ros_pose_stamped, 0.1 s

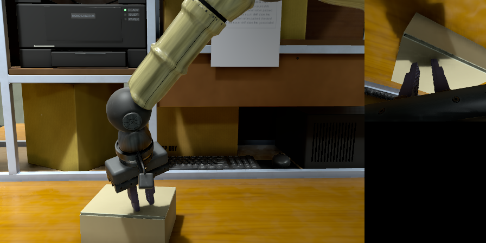R 581 361 98, 35 -22 -91, -5 97 -25, 22. Camera -57 581 388, 88 -43 -18, -44 -90 0
pose: {position: {x: 0.5807, y: 0.3614, z: 0.0980}, orientation: {x: -0.045, y: 0.977, z: -0.118, w: 0.174}}
gripper: {position: 0.0221}

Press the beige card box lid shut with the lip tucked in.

pose: {position: {x: 0.5820, y: 0.3598, z: 0.1156}, orientation: {x: -0.046, y: 0.976, z: -0.120, w: 0.174}}
gripper: {position: 0.0220}
